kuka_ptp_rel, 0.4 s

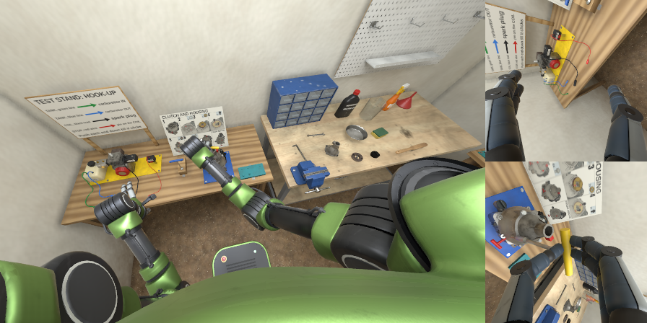R joints -37 25 83 -12 -99 50, 642 58 1140, 78 -23 -59, 56 -16 81, 7, tips 0 -12 144, 12 13 146, -12 13 146. L joints 26 -15 134 0 -109 0, 425 386 1147, 69 33 -65, -58 -28 -76, 126, tips 0 75 145, 12 -74 147, -12 -74 147. Torso joints 842. Base. Head -12 58. Camera 100 -12 1834, 52 -11 -85, -21 -98 0

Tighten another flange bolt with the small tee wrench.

R: PTP_REL {A1 -1.11, A2 3.29, A3 -5.25, A4 -1.45, A5 -0.09, A6 9.86}
R: GRIP(0.0)
